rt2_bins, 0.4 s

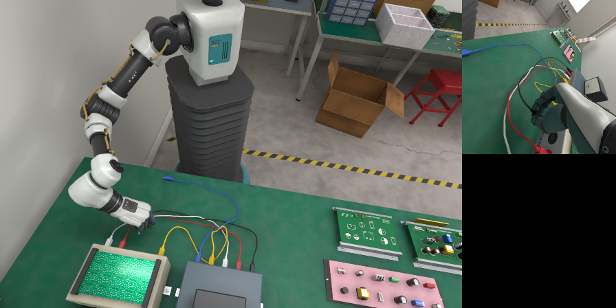R 443 -429 89, 10 -9 -99, 41 91 -4, 9, tips 15 35 125, 24 58 126, 6 60 125, -10 42 58, -21 41 53. Base. Camera 822 -353 870, -53 32 -78, 43 90 8

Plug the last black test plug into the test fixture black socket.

0 130 127 127 127 128 133 255 128 128 128 128 128 128 128 128 128 128 128 128 128 128 128 128 128 128
